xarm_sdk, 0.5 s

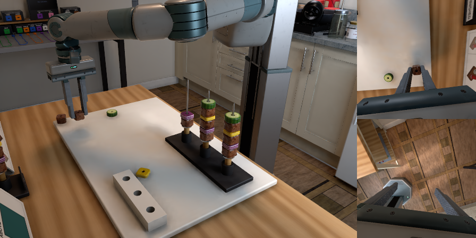R 450 -370 293, 0 0 -100, -14 -99 0, 128. L 708 365 75, 0 0 -100, 91 41 0, 30. Base. Camera 591 1272 496, -20 -87 -46, -98 21 1
right.set_servo_cartesian([450.1, -369.8, 293.2, -179.9, 0.2, -7.8])
right.set_gripper_position(850)
left.set_servo_cartesian([707.6, 365.4, 75.1, -179.9, -0.3, 114.2])
left.set_gripper_position(196)
base.move(0.0, 0.0, 0.0)

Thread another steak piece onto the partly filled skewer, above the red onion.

right.set_servo_cartesian([449.6, -368.7, 293.8, -179.9, 0.2, -7.8])
left.set_servo_cartesian([592.9, 423.3, 150.3, -179.8, 0.1, 113.0])
left.set_gripper_position(182)
base.move(0.0, -0.1, 0.0)
